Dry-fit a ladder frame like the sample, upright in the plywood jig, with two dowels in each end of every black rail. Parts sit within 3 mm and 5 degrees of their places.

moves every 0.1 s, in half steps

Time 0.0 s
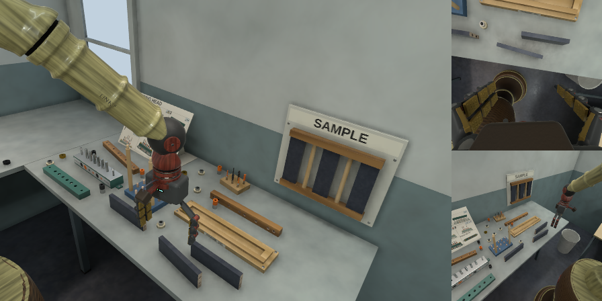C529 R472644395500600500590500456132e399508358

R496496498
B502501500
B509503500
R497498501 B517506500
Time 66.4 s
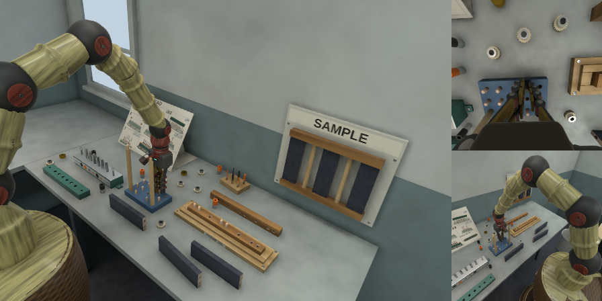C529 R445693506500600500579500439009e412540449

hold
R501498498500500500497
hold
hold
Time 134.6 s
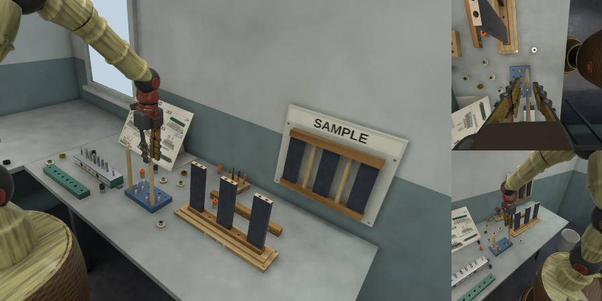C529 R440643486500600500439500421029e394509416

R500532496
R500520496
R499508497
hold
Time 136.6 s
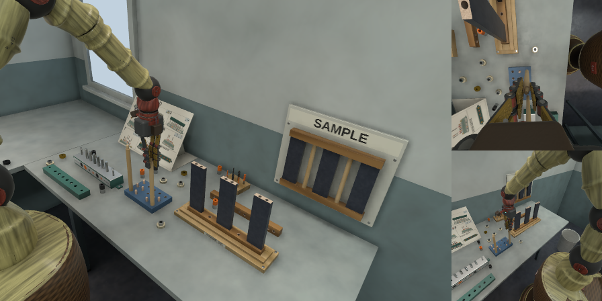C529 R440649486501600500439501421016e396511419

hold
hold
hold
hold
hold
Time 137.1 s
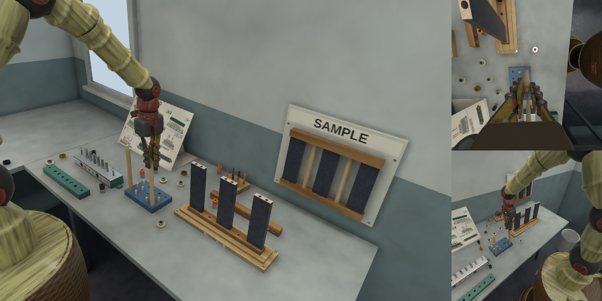C529 R440649486501600500439500421015e396511419

R499478497
R502456496
R511432492500492500500
R524424483500482500500
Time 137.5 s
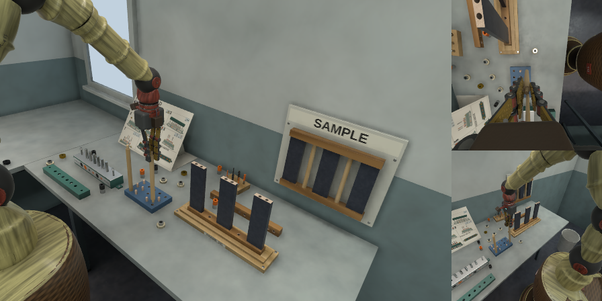C529 R442640486501600501442501418015e394509415

R553422468499462502500
R579428452499442502500
R599444443499432502500
R607460443500428500500
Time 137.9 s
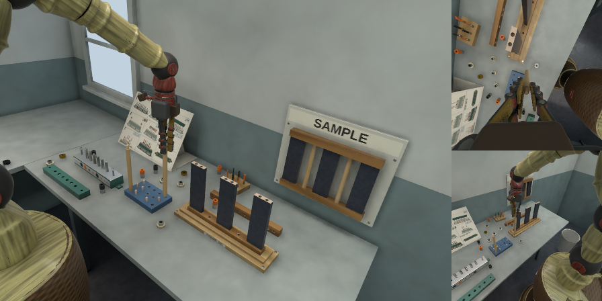C529 R458627476499600501479501402015e395506408

R615478447499428497500
R617492450499428497500
R618504462499428497500
R615510473499426497500
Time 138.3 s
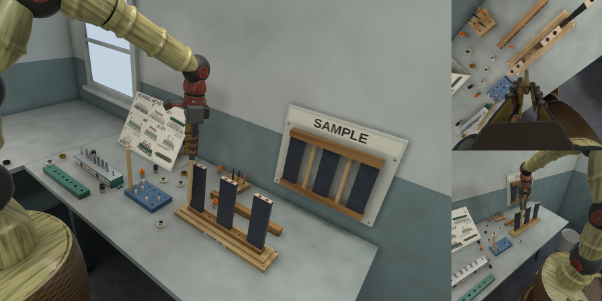C529 R482626468499600501530501405015e406509409

R604520492499428497500
R585528503499430497500
R556538507499438497500
R529542505502448496500
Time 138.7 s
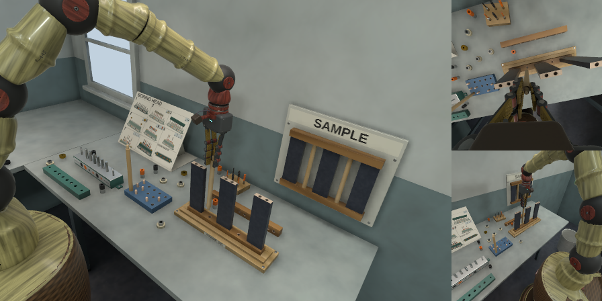C529 R499632468499600500570501429015e419516414

R508538502502464496500
R500528500501480498500
R498514499500490500500
hold
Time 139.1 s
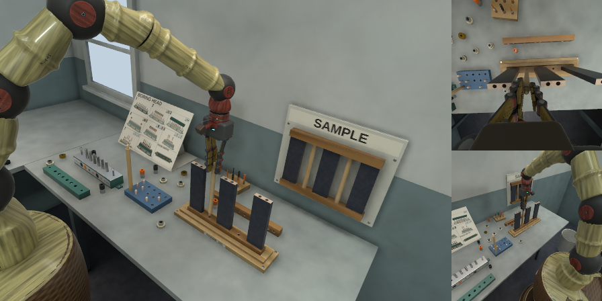C529 R499638468499600501579501439015e422518416

R498498499501500498500
hold
hold
hold
hold
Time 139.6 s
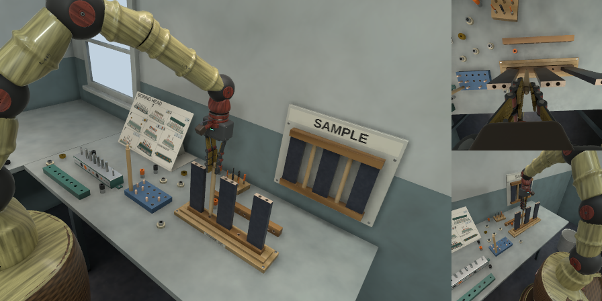C529 R499638468500600501579500439015e422518415

R496496500
hold
hold
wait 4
R496498500
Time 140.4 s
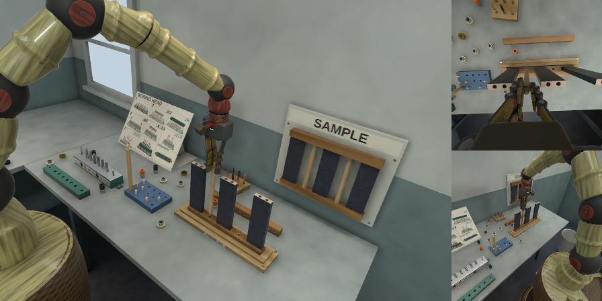C529 R499638468500600501579500439015e422518415

R496502500
R496508498
R496510498
R496508498
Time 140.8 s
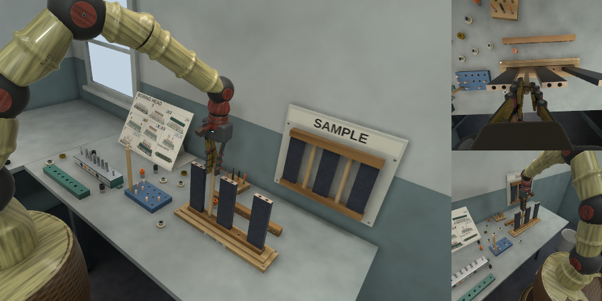C529 R499640468500600501579500439015e422519416

R496508498
R496508498
R498508499
R498508499
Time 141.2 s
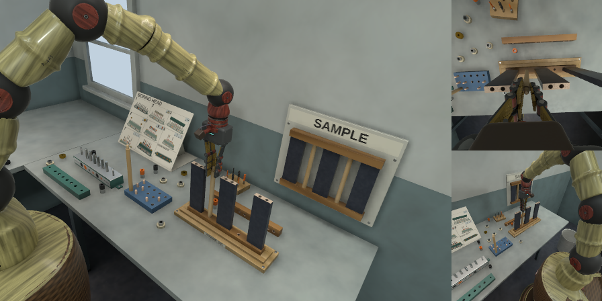C529 R499642468500600501579500439015e423519416

R496508498
R496506498
hold
hold
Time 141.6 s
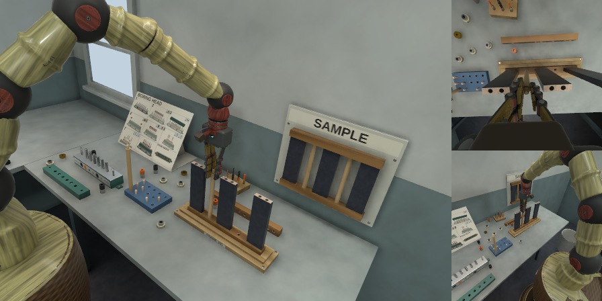C529 R499644468500600501579500439015e424520417

hold
R498496499500500500510
R498496499500500500508
hold
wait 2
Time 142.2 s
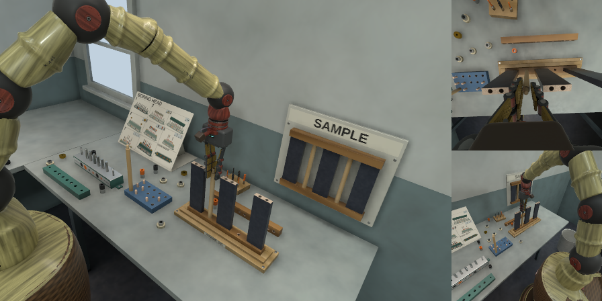C529 R499644468500600501579501439021e424520417

hold
R496498500
hold
hold
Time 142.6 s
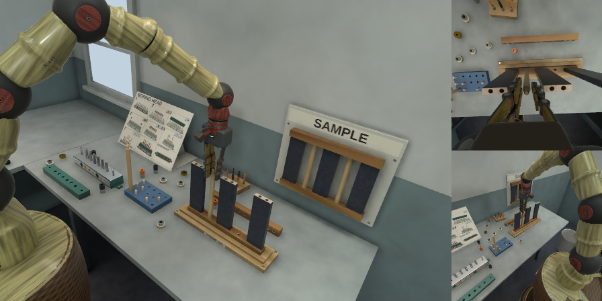C529 R499644469500600501579501439023e424520417

hold
R496476498500500500505
R496458498
R498446499
R494448499
